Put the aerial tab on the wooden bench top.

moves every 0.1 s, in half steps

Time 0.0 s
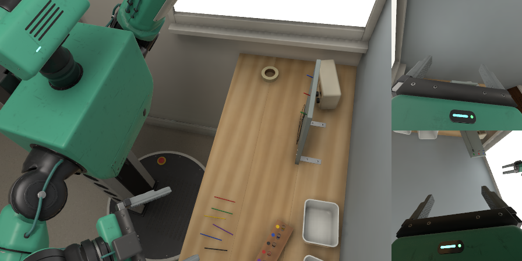C560 R473640283580540544463475589110e370668208 L555643427575526439451460423110e484579388

R499498503500500500489 L499500503
R506502511499502503500
R519510523498504507488
R535520539496508512500
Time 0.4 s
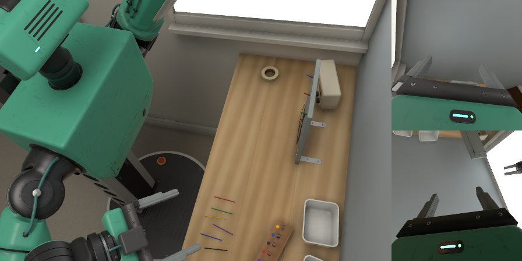C560 R476641286580543542466474590087e377670207 L555643427575526439451460422110e484579388

R551526554493512517500
R559530566490514520489 L499500504
R564532575489516523500
R565534577490518525488
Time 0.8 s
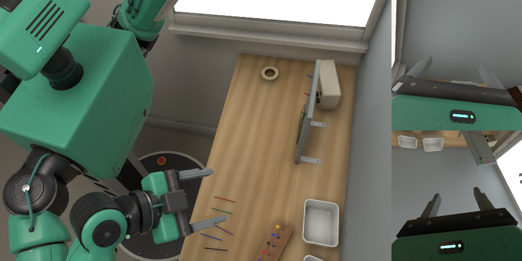C560 R487648298576556533478476594076e415670210 L555643426575526439451460422110e484579388

R563538578490518525500
R560542576490516525489
R558544577490516525500
R558546577491516518489
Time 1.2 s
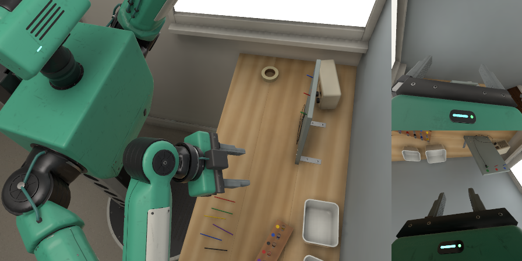C560 R501656314568571519494480598053e447663225 L555643427575526439451460422110e484579388

R557548578492516507500
R553550579490516497488
R550550578490516491500
R548552579492514488500e560486575
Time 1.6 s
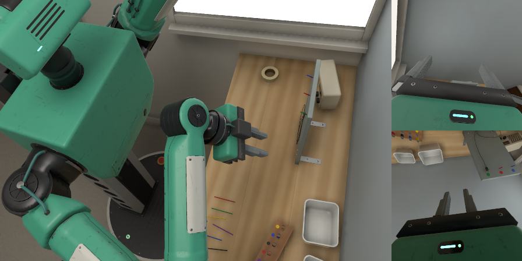C560 R514668333570572504507488599030e466663243 L555643427575526439451460422110e484579388

R546556577491514486500e553474573
R543558576491514486500e551470575
R541560577491514486500e549468587
R543558576492514488497e545458594
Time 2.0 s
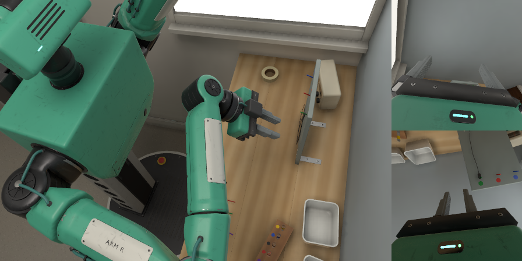C560 R523679347575565492516494599030e477656260 L555644427575526439451460422110e484579388

R543558576492514488500e541454600
R540556573492512488500e535464600
R534550567492512490500e528470598
R527540552495510493500e519478585
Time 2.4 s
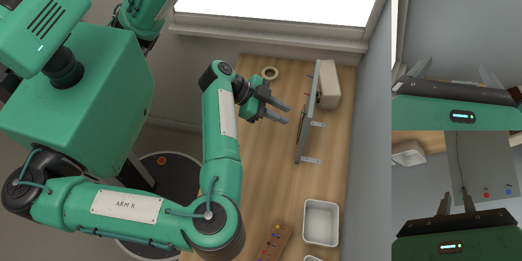C560 R533692364580556478527500596027e485647282 L555643427575526439451460422110e484579388

R519528536498506494500e511494557
R511516519499502496500
hold
R498502501 L497496497
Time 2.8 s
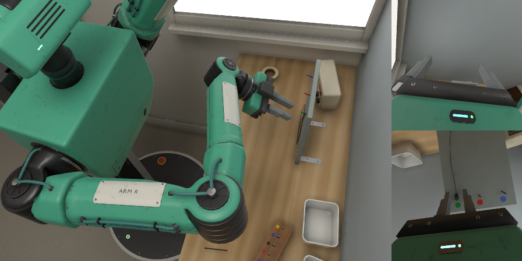C560 R535695368581554476528500596027e486646291 L555643427575526439451460422110e484579388

hold
hold
hold
R496496499
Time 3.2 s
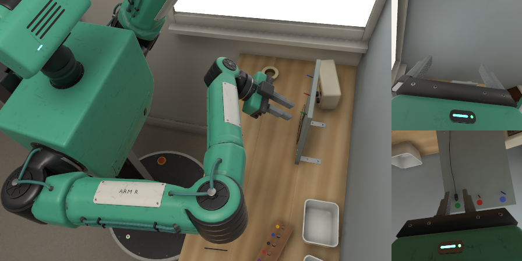C560 R535696368581554476528500596027e486646291 L555643427575526439451460423110e484579388

R495496498
R495496498
hold
hold
hold
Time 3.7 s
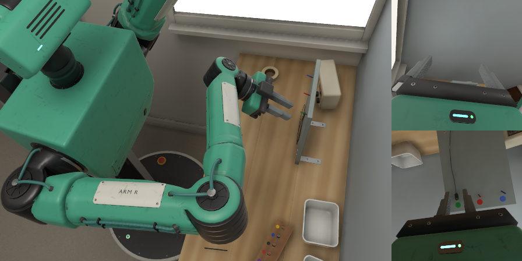C560 R535695368581554476528500596027e486646290 L555643427575526439451460423110e484579388

R510498492500502500500
R523498486
R528500482500502500500
R524500485
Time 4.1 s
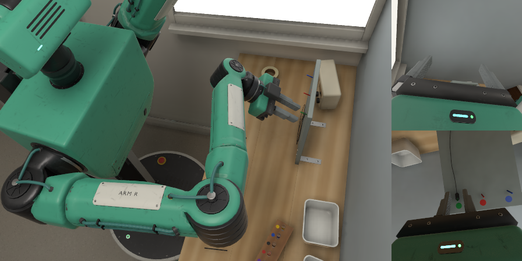C560 R540695366580555475529500596027e486646289 L555643427575526439451460423110e484579388

R521500488
R516500492500500500500
hold
R501498497
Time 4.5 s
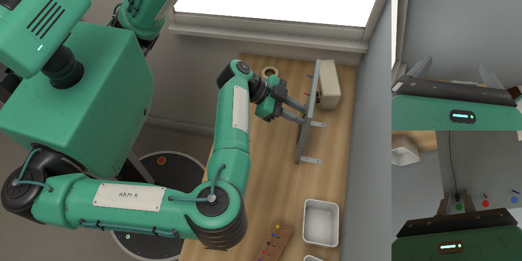C560 R543696365580555475530500596027e486647288 L555643427575526439451460423110e484579388

hold
R497498499500500500473
hold
hold
hold
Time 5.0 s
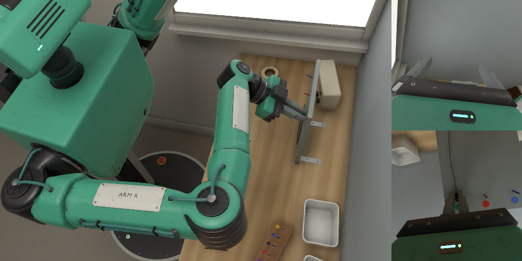C560 R543696365580555475530500596009e486647288 L555643427575526439451460423110e484579388

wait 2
R492494501
R484490503
R480488505
R479488505
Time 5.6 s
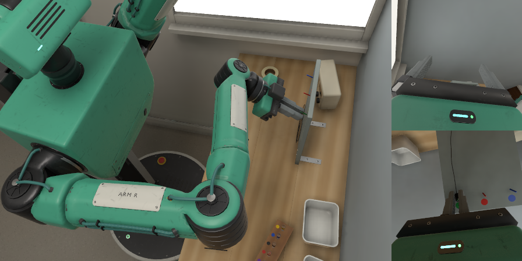C560 R541695365580555475529500596009e486646288 L555643427575526439451460423110e484579388

R472486505
R466486505494496502500
R464496500479482507500
R465508495460466512500
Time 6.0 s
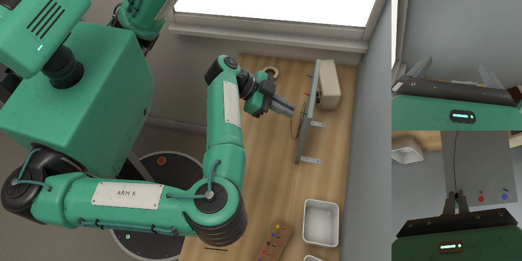C560 R535693366580555476524507597009e486643289 L555643427575526439451460423110e484579388

R463516490446454516500
R458520489437446520500e487442494
R458524489435444520500e485440501
R458528489434444518500
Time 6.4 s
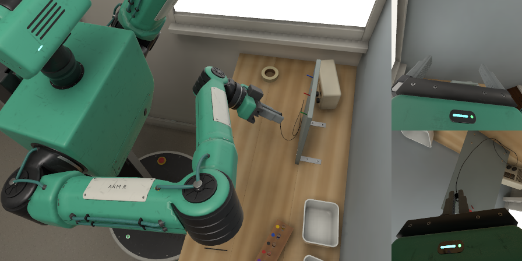C560 R528697365581555481491544589009e483632288 L555643427575526439451460423110e484579388

R459532491434442517500
R461536490433442515500
R463540490433442515500
R463542490435442514500e488456532
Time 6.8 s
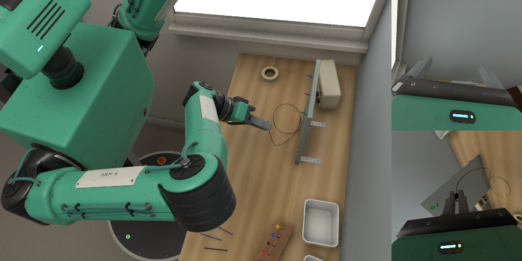C560 R519705362581557488451578538009e481622292 L555643427575526439451460423110e484579388

R463544492435442514500
R463544490434442512500e495480529
R463548490434442510500e506512511
R462550488435442508500e516542490
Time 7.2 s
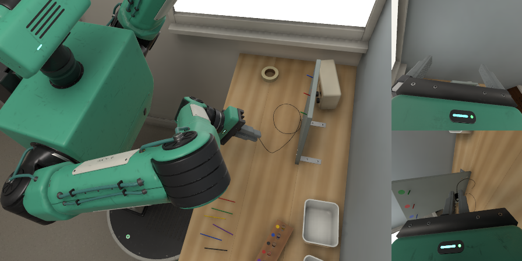C560 R513714361580559493441579483009e480618298 L555643427575526439451460423110e484579388

R463552490435440508500e521562476
R463554490435440508500e519558481
R461558490436440505500e516562486
R456564490436440505500e517574481
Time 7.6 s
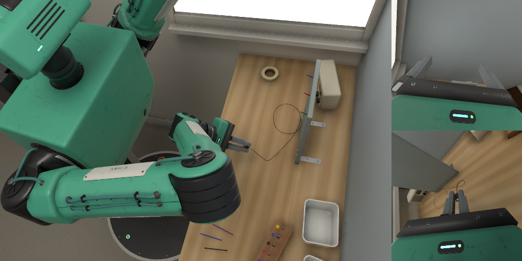C560 R504727359579562499461548422009e484630295 L555643427575526439451460423110e484579388

R451578487438440505500e516596480
R448590484441444501500e516606484
R453588487456456501500e510600492
R465576491473472501500e504584494
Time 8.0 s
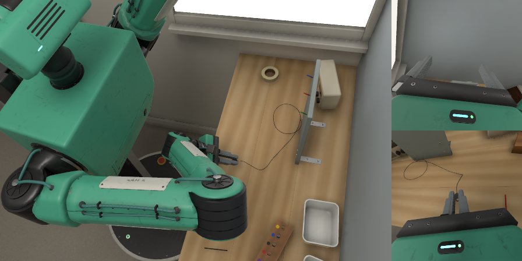C560 R495745356577564504497510401009e487651292 L556643427575526439451460422110e484579388

R477556495487488500500e500570483
R486538496e497554486
R493516498e499524490
R497504497500500500500
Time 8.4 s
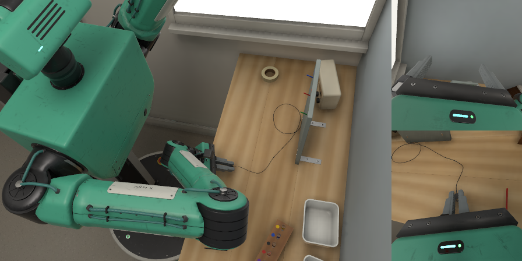C560 R492754355577564504502504400009e487662291 L555643427575526439451460422110e483579388

R497498499
hold
R497498499
R497502499
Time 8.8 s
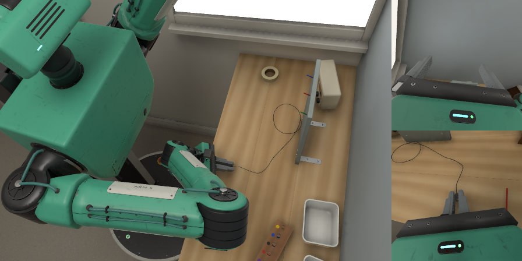C560 R492754355577564504502504400009e487662291 L555643427575526439451460423110e484579388

R497504499
R497506499
R497506499
R498506501
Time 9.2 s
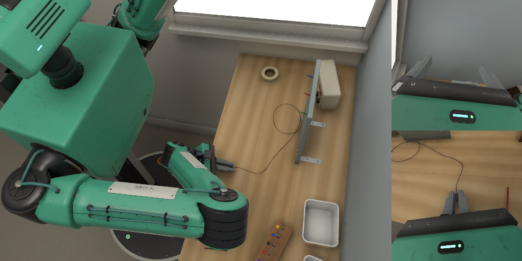C560 R492756355577564504502504400009e487663291 L555643427575526439451460423110e484579388

R498504501
R497504499
R497506499
R497498499
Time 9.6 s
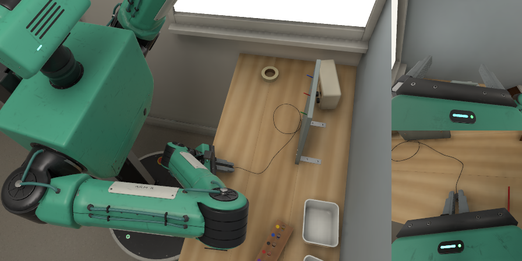C560 R492756355577564504502504400009e487664291 L555643427575526439451460423110e484579388

hold
hold
hold
hold
hold
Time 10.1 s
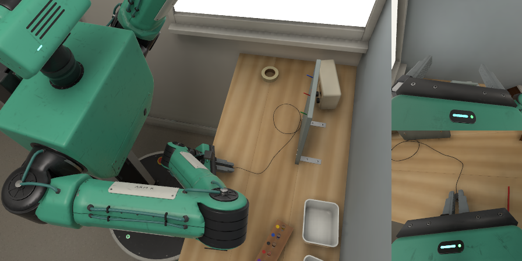C560 R492756355577564504502504400009e487664291 L555643427575526439451460423110e484579388

R497498499500500500533
hold
hold
R499498498
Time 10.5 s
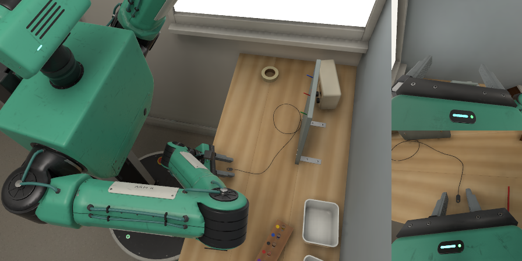C560 R492756355576564504502504400042e487663291 L555643427575526439451460423110e484579388

hold
hold
R497494499
R493478498
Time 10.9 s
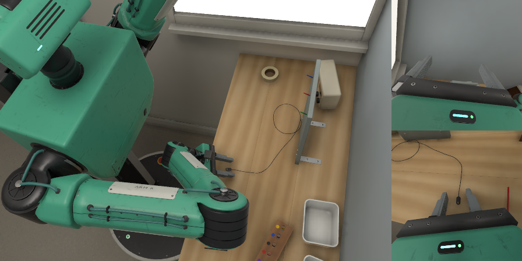C560 R492756355576564504502504400042e487663291 L555643427575526439451460423110e484579388

R489460499
R485442499499500504500
R480432498499500511500
R476426498500500513500
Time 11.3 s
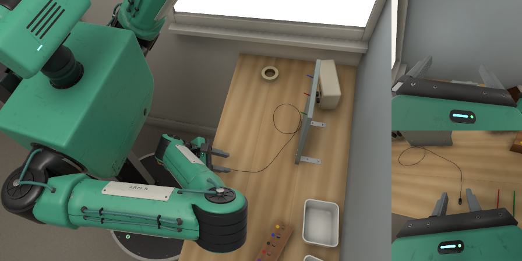C560 R489743355573568504502504400042e487654288 L555643427575526439451460423110e484579388

R476428498500500513500
R480440498499500509500
R485456499498500507500
R491476499
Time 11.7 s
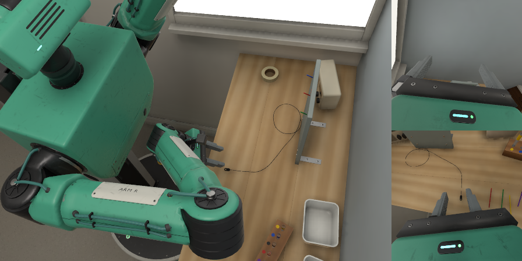C560 R485733355569573504502504400042e485643284 L555643427575526439451460423110e484579388

hold
hold
hold
hold
